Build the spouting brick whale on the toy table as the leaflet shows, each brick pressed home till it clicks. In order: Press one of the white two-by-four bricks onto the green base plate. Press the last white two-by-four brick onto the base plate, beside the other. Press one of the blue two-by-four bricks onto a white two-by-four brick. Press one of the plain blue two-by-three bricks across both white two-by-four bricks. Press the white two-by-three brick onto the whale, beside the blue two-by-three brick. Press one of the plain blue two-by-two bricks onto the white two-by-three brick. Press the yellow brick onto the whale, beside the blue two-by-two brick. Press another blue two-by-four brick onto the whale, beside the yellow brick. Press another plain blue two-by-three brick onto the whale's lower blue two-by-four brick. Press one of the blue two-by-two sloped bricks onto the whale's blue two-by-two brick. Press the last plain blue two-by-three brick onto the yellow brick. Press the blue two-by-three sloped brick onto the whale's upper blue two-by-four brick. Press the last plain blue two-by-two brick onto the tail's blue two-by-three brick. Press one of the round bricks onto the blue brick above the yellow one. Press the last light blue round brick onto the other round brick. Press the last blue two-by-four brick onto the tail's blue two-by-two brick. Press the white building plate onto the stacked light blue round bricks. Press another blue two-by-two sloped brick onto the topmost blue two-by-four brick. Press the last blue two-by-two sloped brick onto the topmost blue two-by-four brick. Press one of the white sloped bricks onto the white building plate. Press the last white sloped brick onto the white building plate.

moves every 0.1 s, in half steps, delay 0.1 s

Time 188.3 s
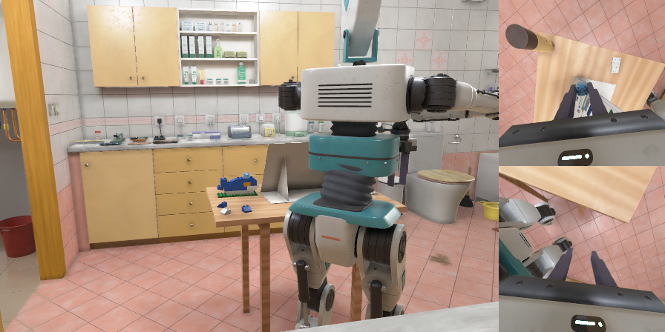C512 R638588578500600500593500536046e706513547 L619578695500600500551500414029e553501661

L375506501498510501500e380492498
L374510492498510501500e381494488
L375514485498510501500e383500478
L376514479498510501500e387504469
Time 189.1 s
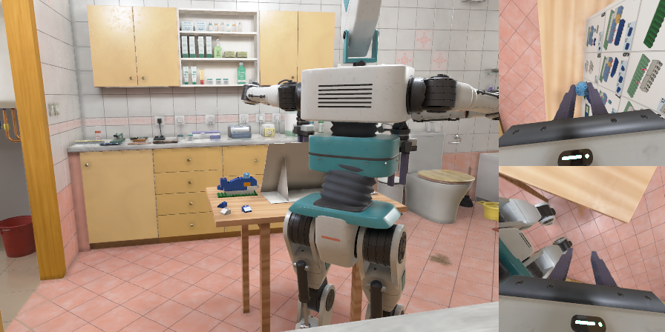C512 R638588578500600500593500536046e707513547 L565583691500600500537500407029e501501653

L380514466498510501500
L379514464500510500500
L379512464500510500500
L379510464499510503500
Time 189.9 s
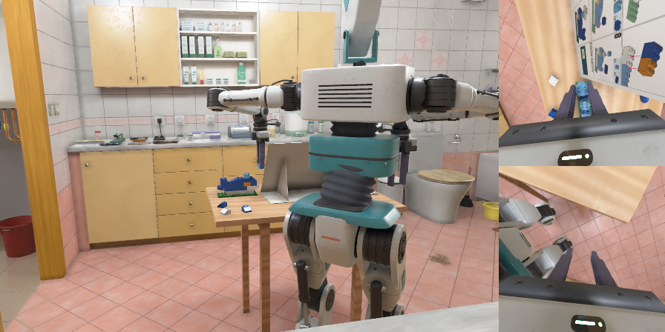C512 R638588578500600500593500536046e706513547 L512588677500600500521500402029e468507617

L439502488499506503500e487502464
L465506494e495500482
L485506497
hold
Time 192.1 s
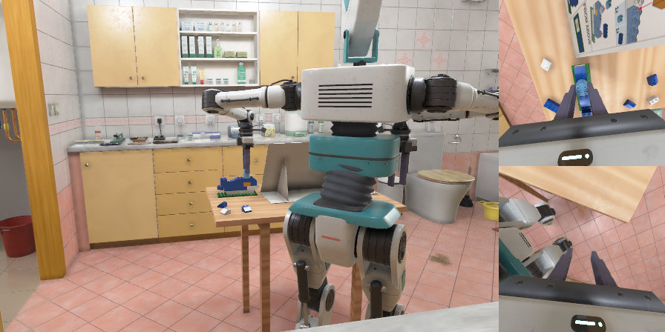C512 R638588578500600500593500536046e706513548 L497594674500600500516500401029e465508609

hold
hold
hold
hold
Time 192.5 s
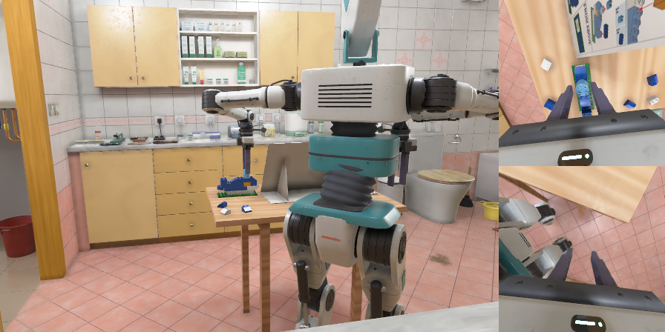C512 R638588578500600500593500536046e706513548 L497594675500600500516500401046e465508609

L500498500
L500488500
L499476498
L495464503
L488458511500496500500
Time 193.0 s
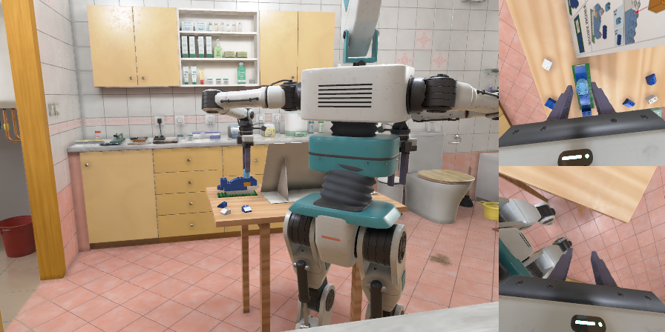C512 R638588578500600500593500536046e706513548 L497591674500600500516500401046e464507609

L475470525500488500500
L461488537500480500500e506502519
L450508546500472500500e509506525
L448522550500466500500
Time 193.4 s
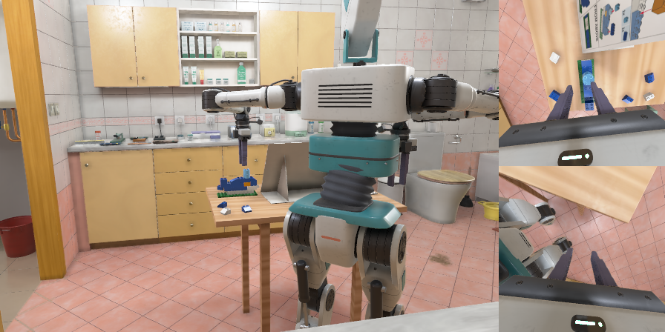C512 R638588578500600500593500536046e706513548 L492585680500600500524500403046e465507610

L448530550500464500500
L448536550501464502500
L450542546501464502500
L454546544501464502500
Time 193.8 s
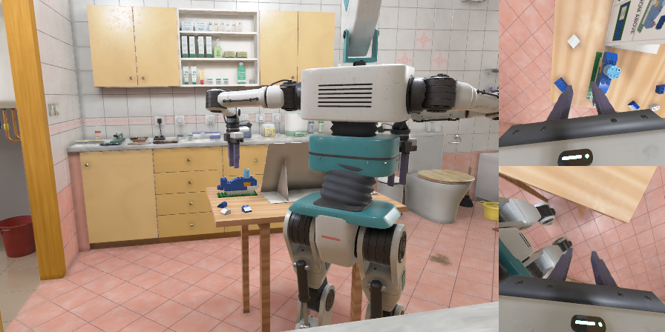C512 R638588578500600500593500536046e706513548 L480591691500600500549500413046e468507619

L455550543500464500500
L456552540502464499500
L463554532503466501500
L472552524502470503500
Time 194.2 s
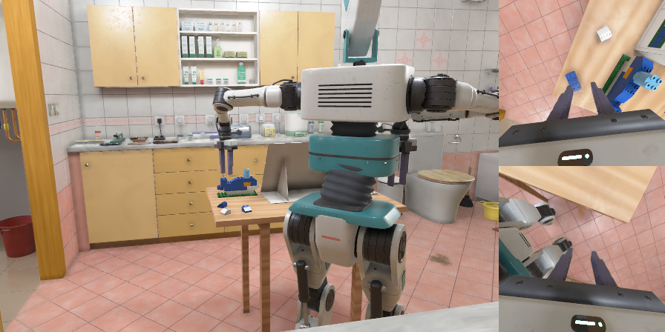C512 R638588578500600500593500536046e706513548 L471602700501600499571499430046e476506631

L484542516502478503500
L494528506503486501500
L498512501
L498502501500498500500
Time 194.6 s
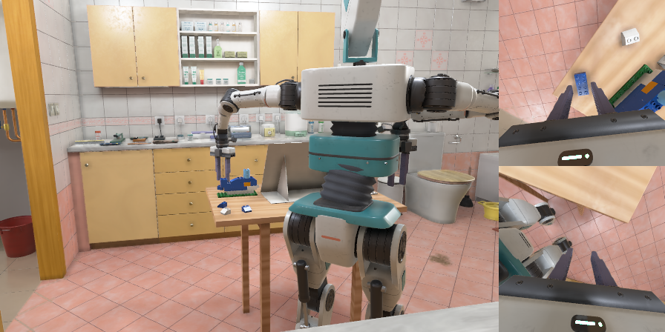C512 R638588578500600500593500536046e706513548 L467611704500600500583500444046e483508639

L500500500
hold
L500502500
L500510500
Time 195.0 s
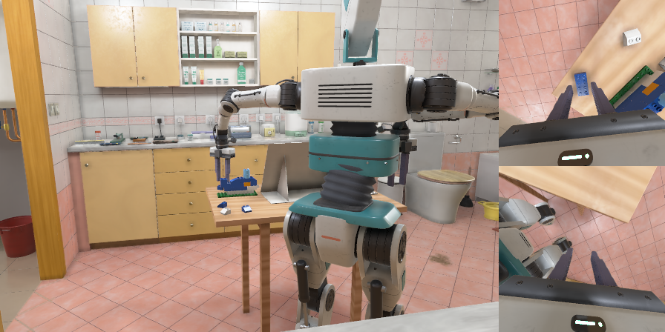C512 R638588578500600500593500536046e706513548 L467611704500600500583500444046e483508640

L501520502
L501528502
L500530500e511522508
L500526500
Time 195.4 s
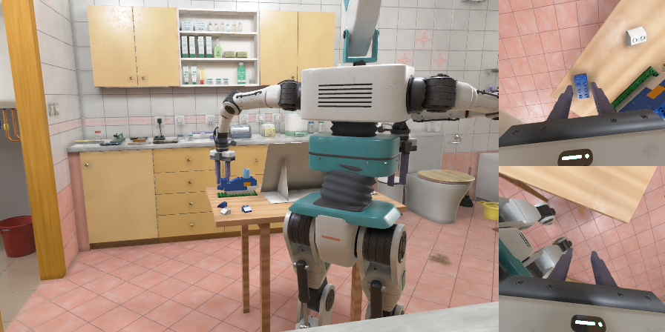C512 R638588578500600500593500536046e706513548 L467616704500600500583500444046e485510642

L497518499500498500460
L501508502500500500460
L500502500500500500460
hold
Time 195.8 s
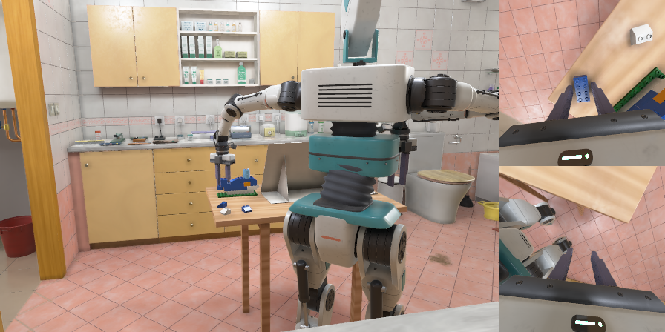C512 R638588578500600500593500536046e706513548 L467620704500600500583500444046e487513643

hold
L500500500500500500490
L500498500500500500490
L500488500500500500490
L501476497
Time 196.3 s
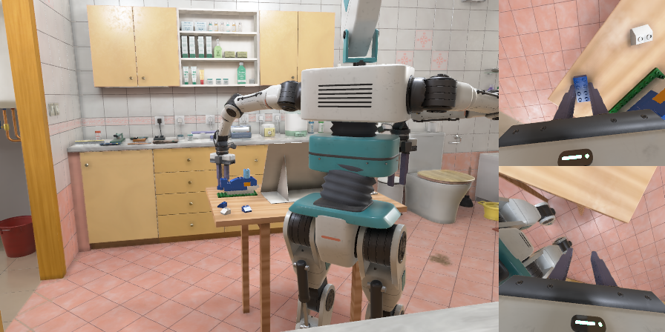C512 R638588578500600500593500536046e706513548 L467619704500600500583500445030e487513643

L502466492
L502458483500504500500
L503454464500518500500
L506450444499532498500
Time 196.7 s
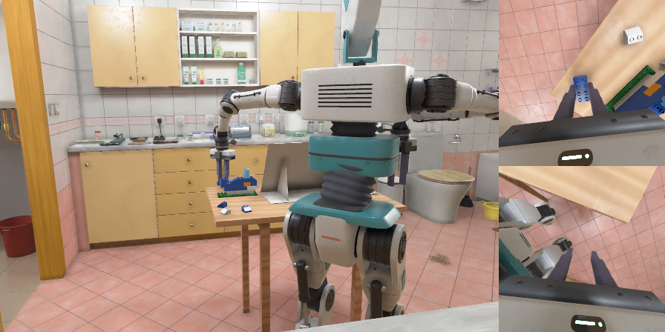C512 R638588578500600500593500536046e706513548 L467612702500600500583500444030e481508638

L508440427499548498500
L507432418499562498500
L508436416497564499500
L508446416497560499500e468488410
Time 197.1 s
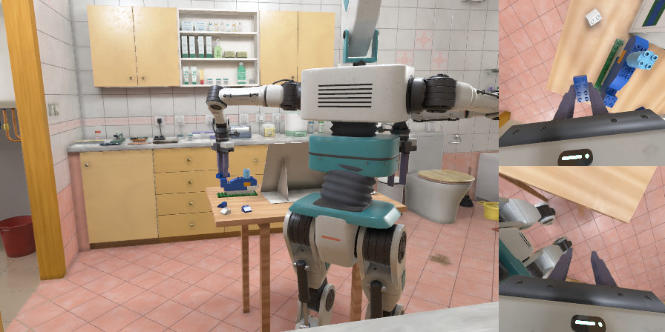C512 R638588578500600500593500536046e706513548 L468599687500600501559501419030e467503617

L508468427497550499500e479492425
L507490443499538498500e488494445
L504508466499526498500e494500473
L502516483497518499500
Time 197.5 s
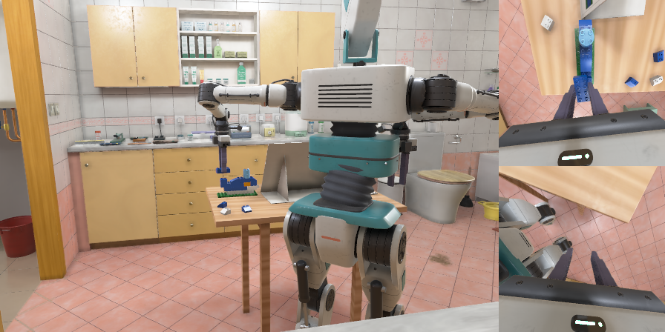C512 R638588578500600500593500536046e706513548 L469591672500600501524501403030e462501600

L502512495
hold
hold
L501512502
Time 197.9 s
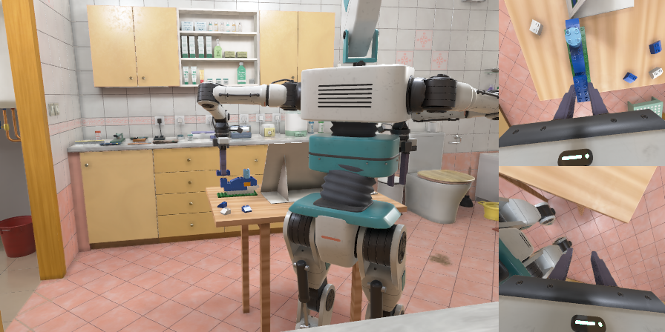C512 R638588578500600500593500536046e706513548 L469594670500600500516500401030e462501599

L502522503500502500500
L501522502
L500518500
L502514499
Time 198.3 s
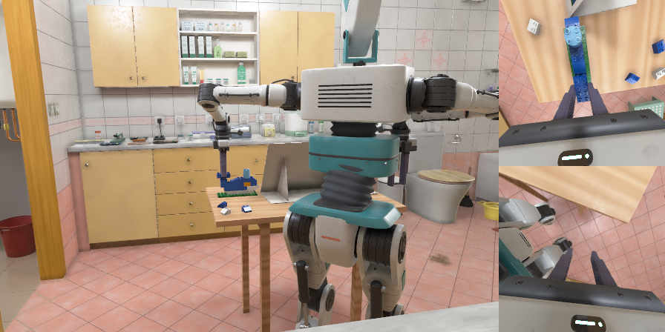C512 R638588578500600500593500536046e706513548 L470597670500600500516500401030e462502601

L503512498
L503518498
L505520497501500497500
hold
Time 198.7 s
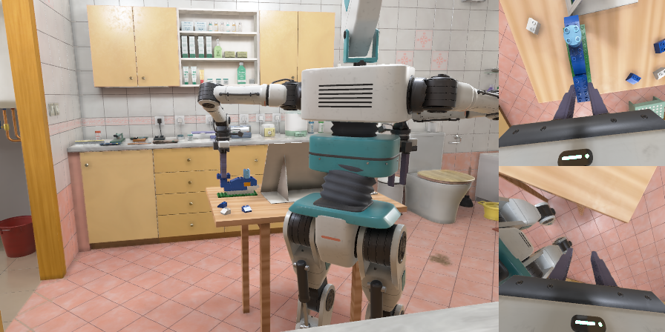C512 R638588578500600500593500536046e706513548 L470598670499600500515500401030e462502601

hold
L502508499
L500496500
L499492503500500500500
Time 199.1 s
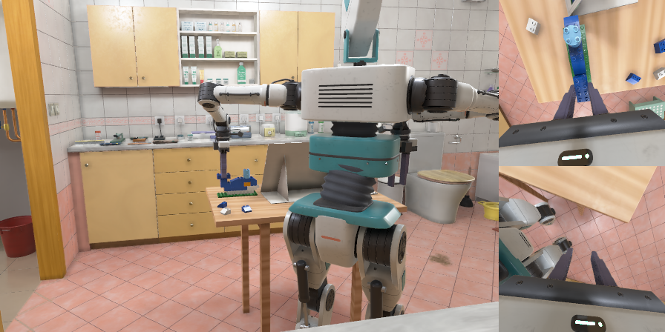C512 R638588578500600500593500536046e706513548 L470598670500600500515500401030e462502601

L502494499
L502502499
L500508500
L500510500
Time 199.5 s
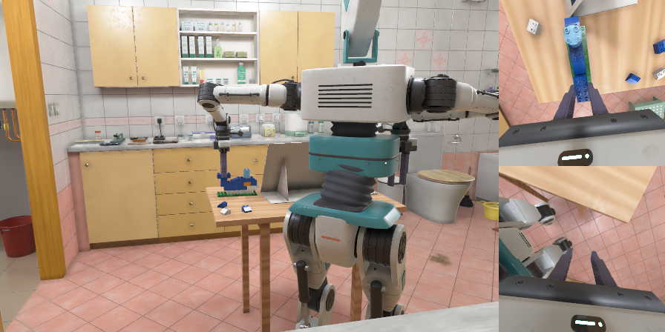C512 R638588578500600500593500536046e706513548 L470597670500600500516500401030e462501601

L502510499
L503514498499500498500
L503516498
L503514498
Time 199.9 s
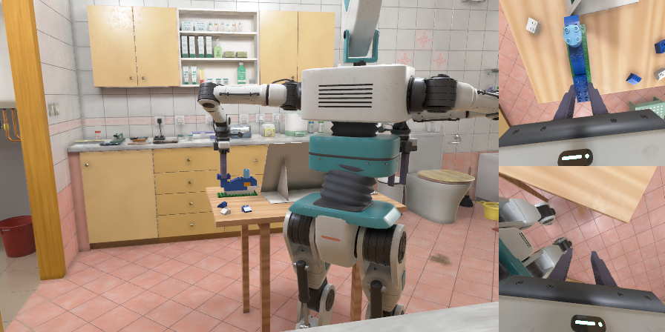C512 R638588578500600500593500536046e706513548 L470599670500600500516500401030e462501601

hold
L503512498499500498500
hold
hold
L502506499
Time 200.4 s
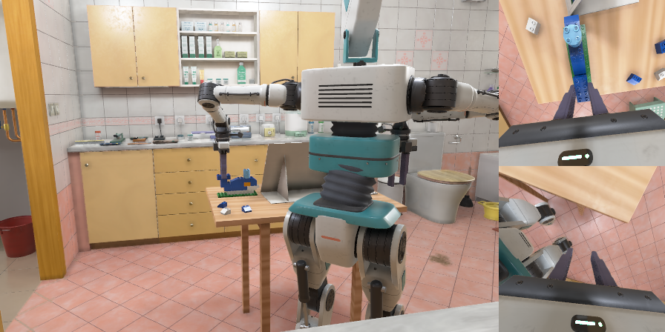C512 R638588578500600500593500536046e706513548 L470599670500600500516500401030e462501601

L500502500500500500516
L501500502
hold
hold
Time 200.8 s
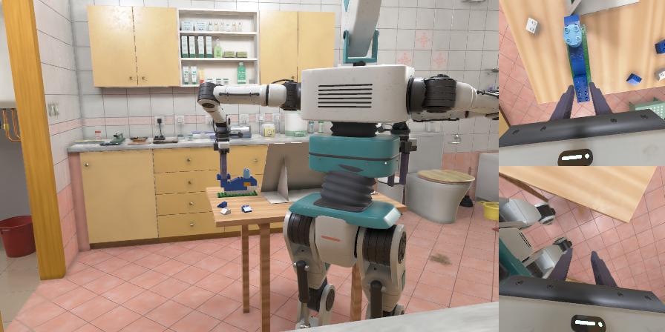C512 R638588578500600500593500536046e706513548 L470599670500600500516500401046e462501601

L500498500
L500490500
L499478498
L499460498e497502481
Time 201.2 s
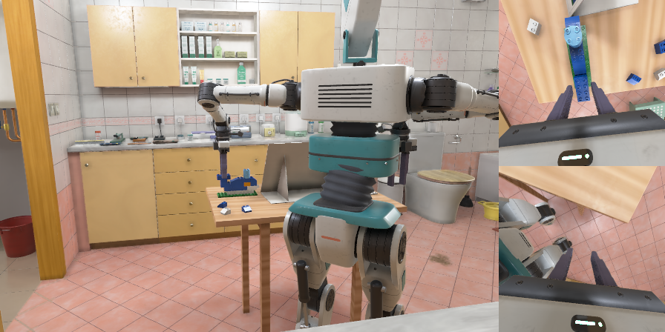C512 R638588578500600500593500536046e706513548 L470597670500600500516500401046e462501601

L500442500
L500434500
L500436500
L500452500
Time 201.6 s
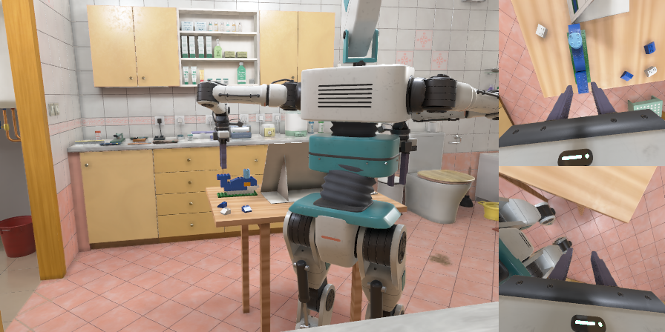C512 R638588578500600500593500536046e706513548 L470584670500600501516501401046e462500597

L502472499
L500488500
hold
L500500500
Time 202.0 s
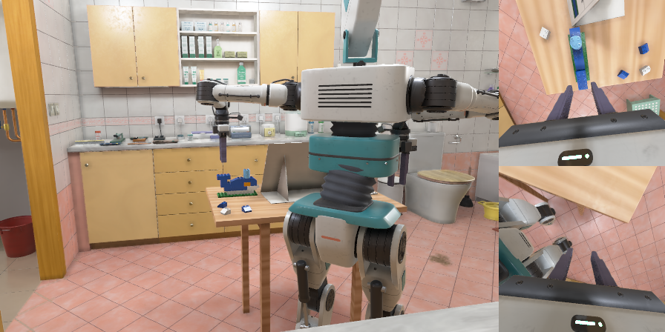C512 R638588578500600500593500536046e706513548 L470579670500600500516500401046e461499596

hold
B499500501
B492500507
B481500518
B467499531
R496498497 L495500496 B456498542
